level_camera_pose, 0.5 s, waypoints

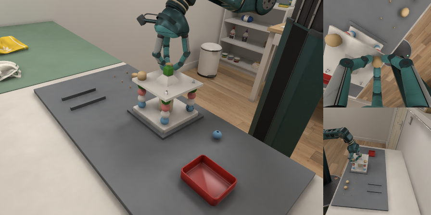R 36 274 651, 0 100 0, 74 0 67, 24, tips 0 -21 153, 17 10 153, -18 10 153. Base. Camera 429, 3 56 83, 100 -5 0
R509569413500600500574500567024t500500500i500500500m500500500 B500500500

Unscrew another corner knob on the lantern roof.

R509569413500600500542500591006t500509495i487492492m514492492
